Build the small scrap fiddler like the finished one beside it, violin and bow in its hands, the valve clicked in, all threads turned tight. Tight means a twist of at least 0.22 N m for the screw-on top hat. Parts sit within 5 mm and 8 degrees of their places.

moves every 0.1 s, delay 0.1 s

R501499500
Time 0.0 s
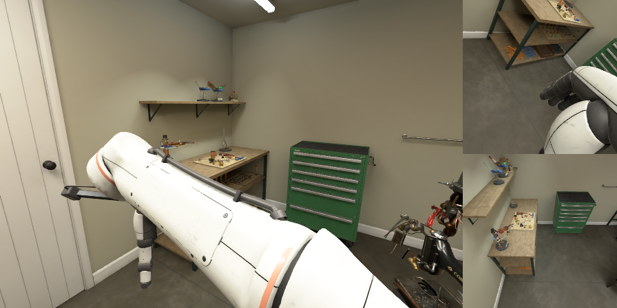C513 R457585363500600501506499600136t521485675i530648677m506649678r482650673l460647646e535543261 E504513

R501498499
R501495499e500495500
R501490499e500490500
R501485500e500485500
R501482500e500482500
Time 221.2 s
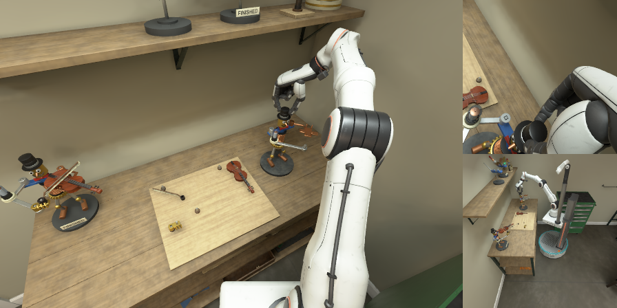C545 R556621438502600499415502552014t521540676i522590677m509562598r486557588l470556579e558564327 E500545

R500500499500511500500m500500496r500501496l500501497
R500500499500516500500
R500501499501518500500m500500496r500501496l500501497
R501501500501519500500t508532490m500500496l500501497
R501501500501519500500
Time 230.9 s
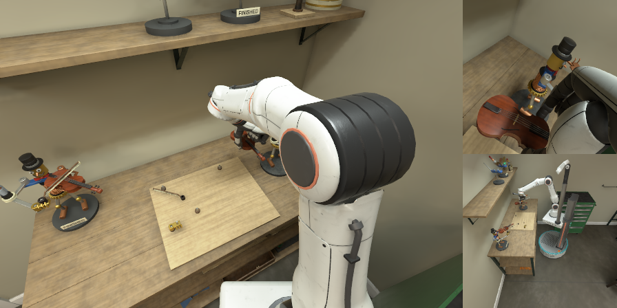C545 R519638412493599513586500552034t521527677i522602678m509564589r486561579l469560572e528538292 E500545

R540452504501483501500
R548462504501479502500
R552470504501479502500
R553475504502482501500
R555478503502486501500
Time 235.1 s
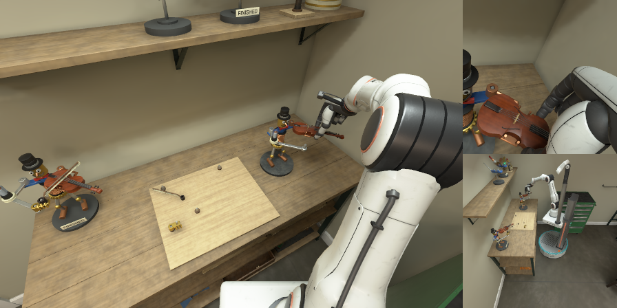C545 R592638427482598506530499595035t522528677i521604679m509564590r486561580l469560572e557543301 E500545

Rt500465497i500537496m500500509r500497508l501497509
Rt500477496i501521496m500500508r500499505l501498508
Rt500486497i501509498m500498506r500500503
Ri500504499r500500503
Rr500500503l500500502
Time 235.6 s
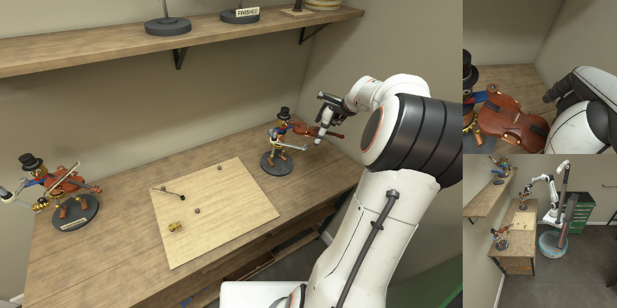C545 R592638427482598506530500595096t522488676i522647677m509563604r486557589l470556582e557543301 E500545

Rr500500503l500500502
Rr500500503
R500498498500499500500t500507502i500498501
R497491491499496498500t500513502i500493502
R492482482499492495500t500516501i500489502
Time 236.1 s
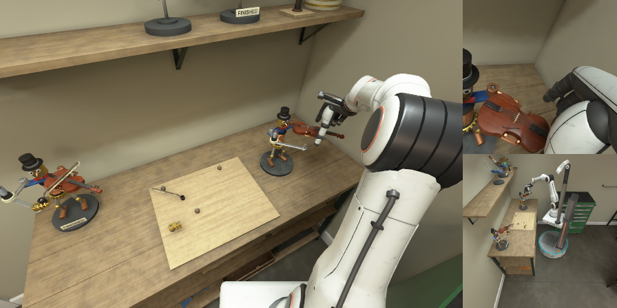C545 R592638426482598506529500596095t521488676i521647677m509562606r486557594l470556584e557543301 E500545

R481473471499487491500t500511500i500488501
R470470464498485490500t500508499i500488500
R459474464498486491500t500510500i500490500
R451482466498489493500t500512500i500489500
R447488469498491495500t500512500i500489500
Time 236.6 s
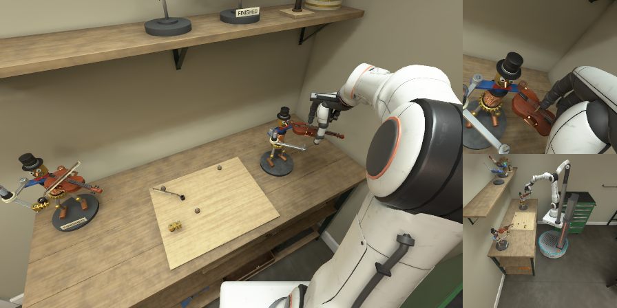C545 R578625410498600502507498600066t522508677i522628678m509562606r486557594l470556584e548535285 E500545

R445491470498492496500t500510500i500490500
R444496471499493496500t500509496i500489497
R444502472499493497500t500509491i500489490
R445508473499493497500t501510484i501488483
R445513474499494497500t501506485i502489482
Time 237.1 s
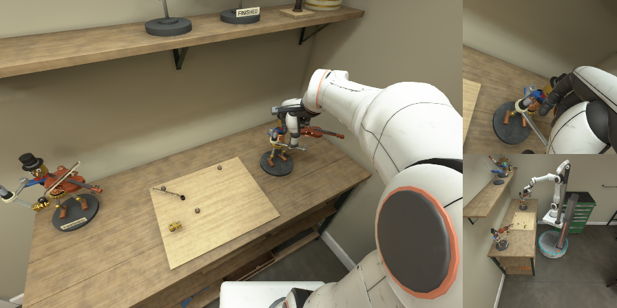C545 R549623395507600502493499600038t522525671i522608671m509562606r486557594l470556584e539532264 E500545

R445517474499494497500t500502492i502490489
R446521474500493497500t501506493i501497495
R447524475500493497500i500498499
R448525476500494498500t501504496i500497499
R449527477500494498500
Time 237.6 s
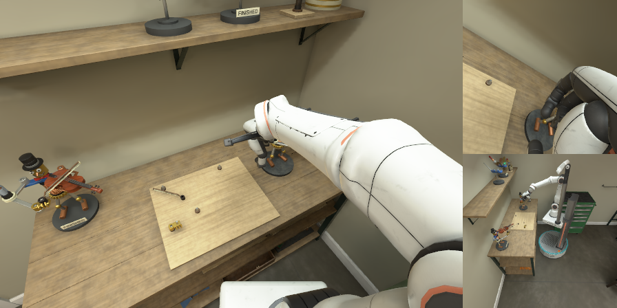C545 R519633382515599504481499598024t523535655i524598656m509562606r486557594l470556584e540532253 E500545

R450529477500494498500t500501500
R451531477500494498500i500500501
R451533477500494498500t500504499i500497499m500500499r500500499l501500499
R452533478501494498500t500502500i500499500m500501500r500499500l501500500
R452533478501494498500t501503499i501497499m500500499r500500499
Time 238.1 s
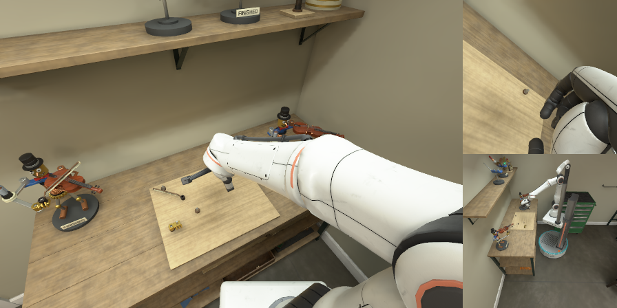C545 R492650370520598507470500595019t524537654i524594656m509562605r486557593l470556584e541532259 E500545

R452533477501494498500t501501500i500501500m500500501r500500501
R452534477501495498500
R453533478501495498500t500500501
R453532478500494498500
R454532478500495499500
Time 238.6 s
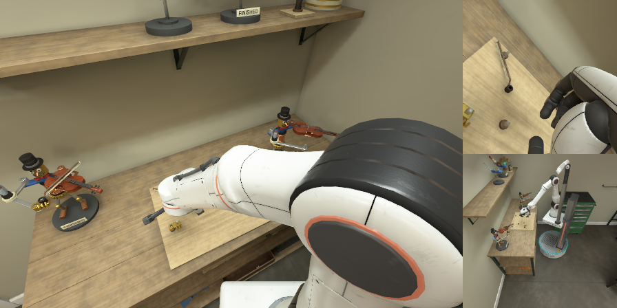C545 R466668358526596512461499592018t524538655i524595656m509562606r486557594l470556584e527533273 E500545

R456533477501496499500
R465527481501497499500
R477518487500498500500
R489509494
hold
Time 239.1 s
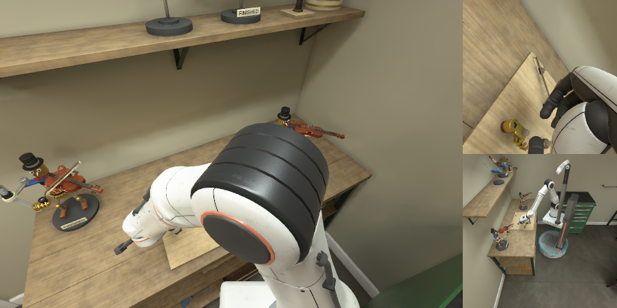C545 R447682348528595514456500590018t524538655i524595656m509562606r486557594l470556584e507540280 E500545

R501499500
hold
R500500499
R494504497500500501500
R489510494
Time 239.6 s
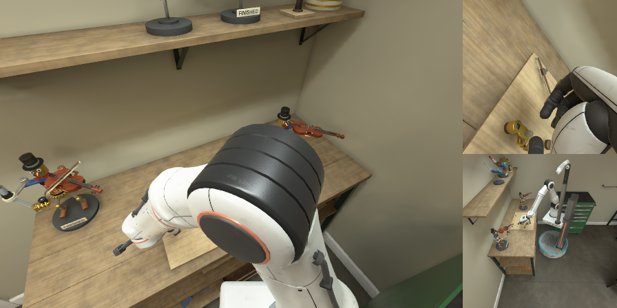C545 R446683348527595514456500590018t524538655i524595656m509562606r486557594l470556584e506540280 E500545

R491518495
R497524498
R501522499
R501516500
R501508500
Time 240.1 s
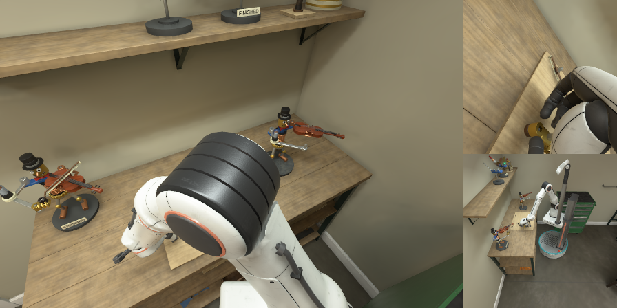C545 R443693346527595514456500590018t524538655i524595656m509562606r486557594l470556584e498545283 E500545

hold
hold
Rt500503500i500498501
Rt500505500i500496501
Ri500495500
Rt500503500i501494500
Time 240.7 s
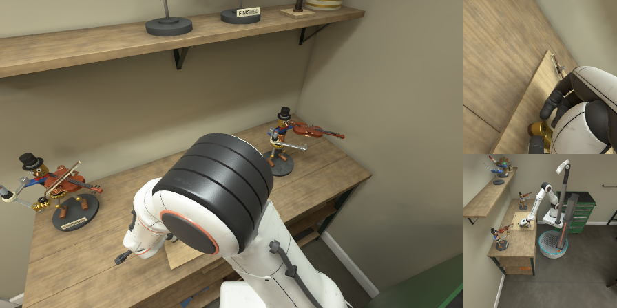C545 R443695346527595514456500590015t524541655i524594657m509562606r486557594l470556584e496546284 E500545

Ri501494500
Rt500501500i501495500
Rt500502500i500494500
Rt500503500i500494500
Rt500500499i500498500
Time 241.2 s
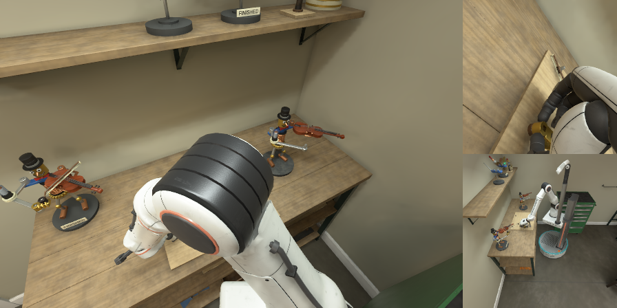C545 R443695346527595514456500590008t524544655i525586657m509562606r486557594l470556584e496546284 E500545

Rt501503498i501496497m500500499r500500499l500500499
Rt501508496i502492495m500500495r500500496l500500496
Rt501512495i502489493
Ri502490495m500500495r500500496l501501496
R500496499t501511496i502488495m500500495r500500496l501501496
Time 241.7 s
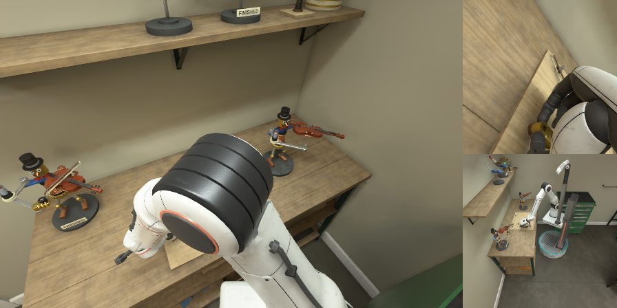C545 R443695346527595514456500590005t525546654i526583656m509562602r486557591l470556581e496546284 E500545

R500492499r500500496
R501487499m500500496r500501496l500501497
R501483499m500500496r500501496l500501497
R501479499
R501477499m500500496r499501496l500501497
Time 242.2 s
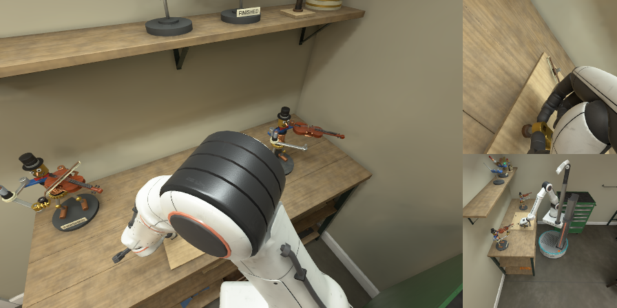C545 R443690346526595514455499590004t524546654i526583657m509562595r486558585l470558576e500544282 E500545

R501483500
Rm500501497r499501497l500501498
hold
Rm500502498r500502499l500501499
R502499500
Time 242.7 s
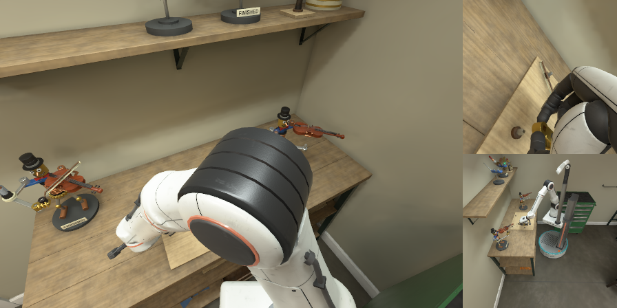C545 R443683346527595514455499590005t524546654i526583657m509563590r486559580l469559573e504541280 E500545

R507496503
R513492506r499502499
R522486510
R531482514
R540475519
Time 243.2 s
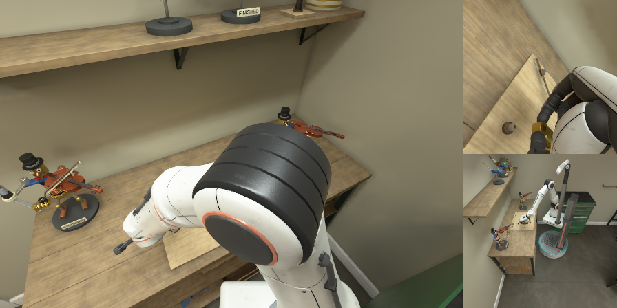C545 R449680349527595514455499590006t524546654i526583657m509564589r485561580l469560572e509539279 E500545

R546470522
R549466524
R549464523501499499500
R547463523
R547463523
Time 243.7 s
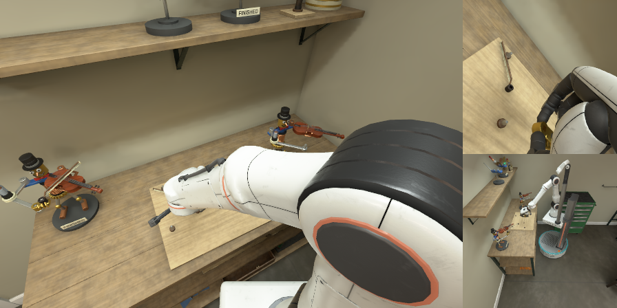C545 R473664361526595514455499589006t524546654i526583657m509564589r485561580l469560572e531533270 E500545

R548465523
R549467523
R550469523501500498500
R550473522
R550476522502500498500
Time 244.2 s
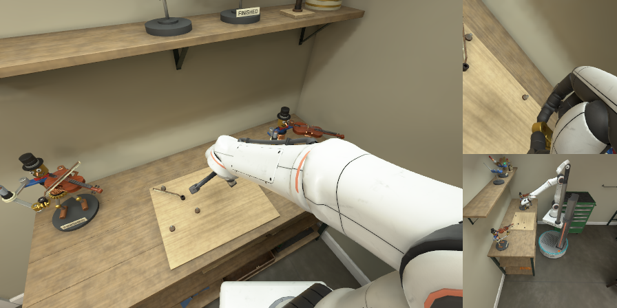C545 R499646374526595515454498589006t524546654i526583657m509564589r485561580l469560572e542532257 E500545

R549480521
R549483520
R551486520501499498500
R552488520
R553490520501499498500
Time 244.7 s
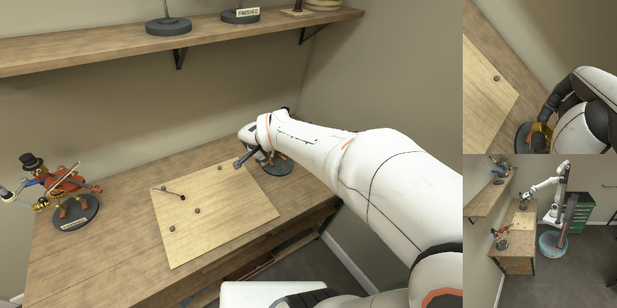C545 R526635385528594518454497589006t524546654i526583657m509564589r485561580l469560572e540532253 E500545

R554492522502499498500
R556495523
R558499524502500498500
R558506525
R553511524
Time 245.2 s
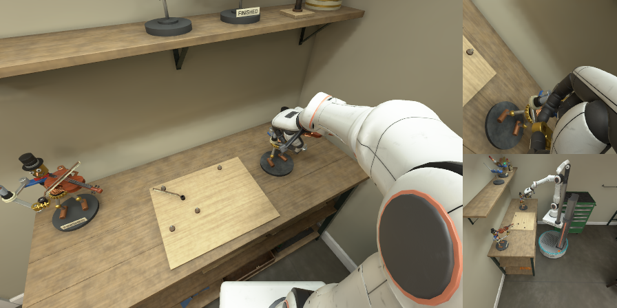C545 R556632398529594520453496588006t524546654i526583657m509564589r485561580l469560572e540532265 E500545

R541512519501499498500
R527509512
R512505505
hold
hold
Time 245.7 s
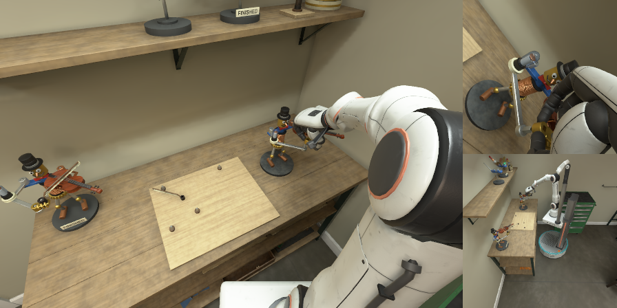C545 R576637407530593520452496588006t524546654i526583657m509564589r485561580l469560572e545534279 E500545

hold
hold
hold
R499499499
R498499498
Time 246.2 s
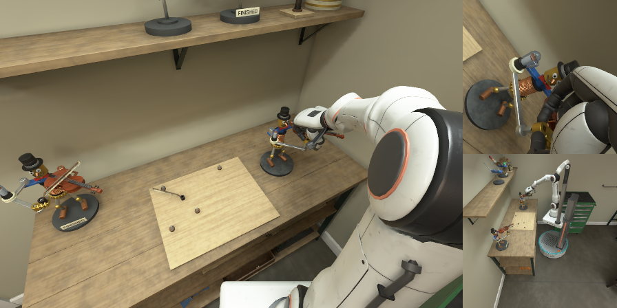C545 R576637407531593521452496588006t524546654i526583657m509564589r485561580l469560572e545534278 E500545

hold
hold
hold
R500501500500501501500
R501503500500502501500
R501504500
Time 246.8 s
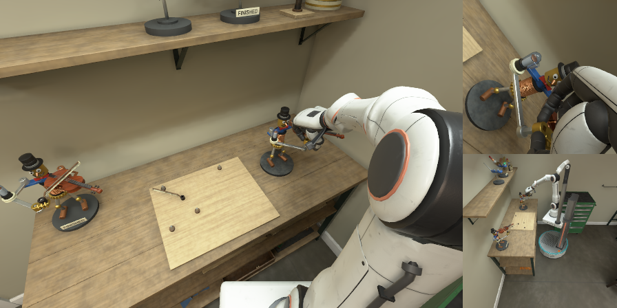C545 R575637407530593521452496588006t524546654i526583657m509564589r485561580l469560572e545534278 E500545

R500504499
R499503499
R500502499
R500501499
R500501499
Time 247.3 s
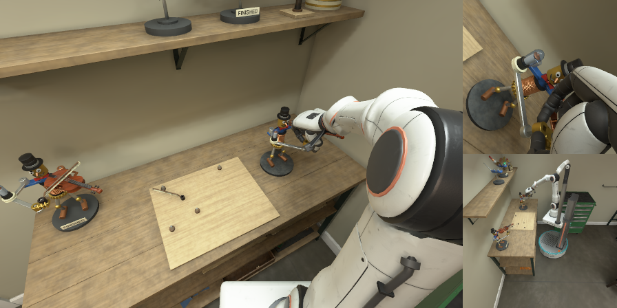C545 R575640407530593520453496588006t524546654i526583657m509564589r485561580l469560572e545534279 E500545

hold
hold
hold
R500500499
R500502499
R500504499
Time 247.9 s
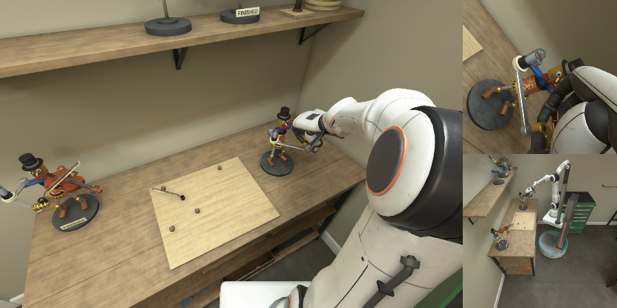C545 R575641407530593520453496588006t524546654i526583657m509564589r485561580l469560572e545534279 E500545

R500504500t502511496i502488493
R500504500
R500504499
R500503499
R500503499
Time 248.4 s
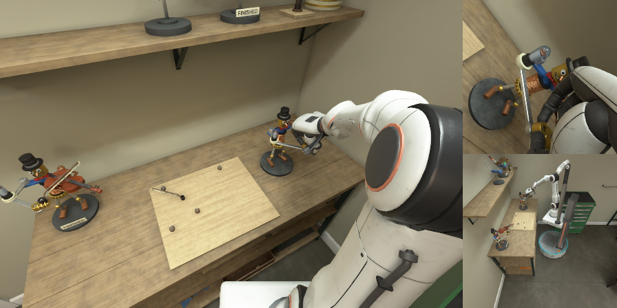C545 R575643407530593520453496588006t525546654i526583656m509564589r485561580l469560572e546534281 E500545

R500502499
R500501499
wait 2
Rt501508498i502491496
Rt500503499i500497498
Rt500499500i500501500
Rt500499500i500501500
Rt500498500i500501500
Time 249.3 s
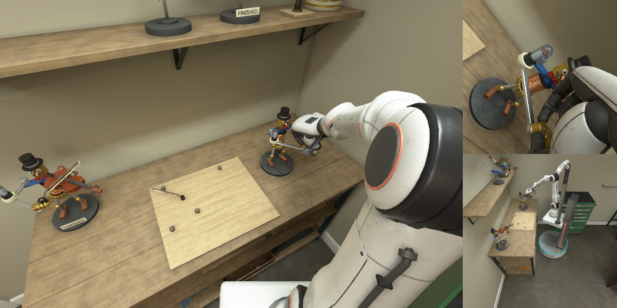C545 R575644407530593520453496588008t525545654i525584657m509564589r485561580l469560572e546534281 E500545

Rt501498500i500502500
Rt500494501i499507500m500499503r500499502l500499502
Rt499492500i498511499m500499508r500500505l500500504
Rt499495500i499508500m500497511r500499506l500498505
Rt500499500m500498510r501495506l502497508
R499498498m500500508r501496506l501498505
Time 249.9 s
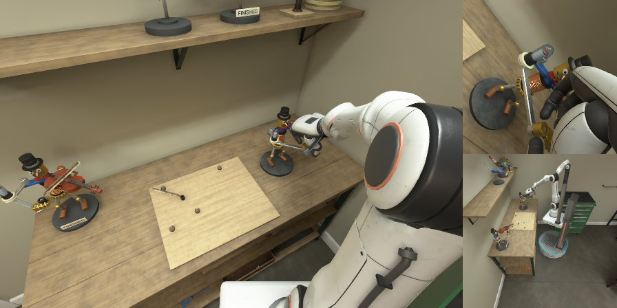C545 R575644407530593520453496588020t524537655i524595656m509562597r485560584l468559576e546534281 E500545

R491492492500502499500t500501500r500501505
R482485484500503499500m500501503r500501505l500500502
R473477478499504499500r500500503
R467474474498504499500r500499502
R461478477498504499500r500500501l501499502
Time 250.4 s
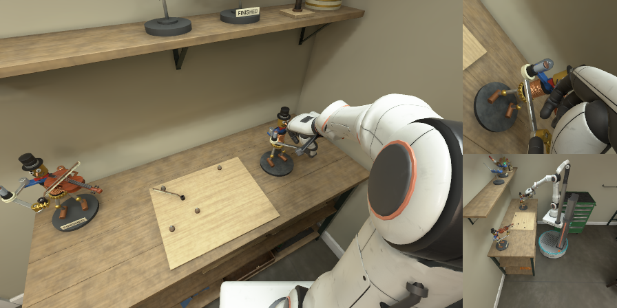C545 R568639401532593519457496590019t524538655i524595657m509562605r486558592l469557582e542532272 E500545

R456486482498503500500r500500501
R452497488498502500500
R453508492499502500500
R453515494499502500500
R453519494
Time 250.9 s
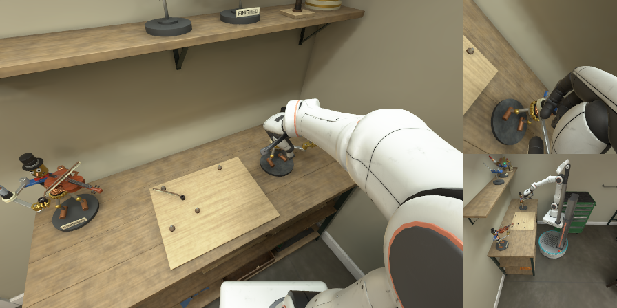C545 R544634392534593515462499592019t524538655i524595657m509562605r486557594l470556584e539532259 E500545

R452521493499501501500
R451522493499501501500
R450523494500501500500
R447526494500502500500
R444528494
